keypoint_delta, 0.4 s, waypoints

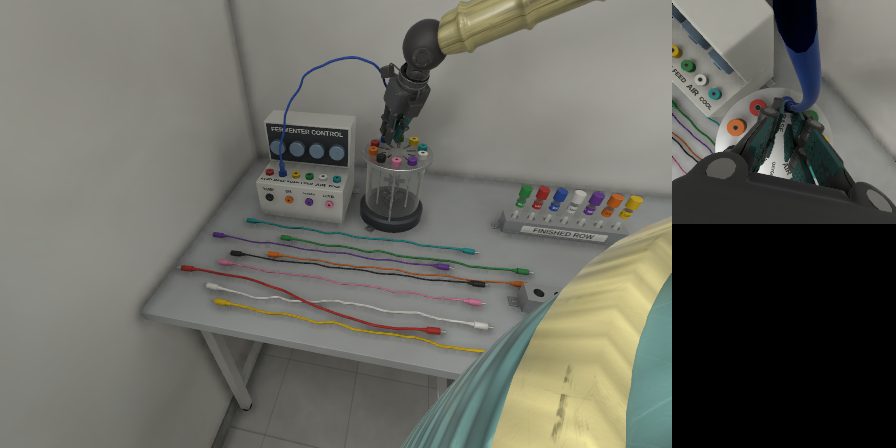R 135 368 774, -15 92 36, 94 2 35, 12. Base. Camera 602, -1 66 75, 100 1 0

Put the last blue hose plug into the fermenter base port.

R511520498492495502481498498 B500500500
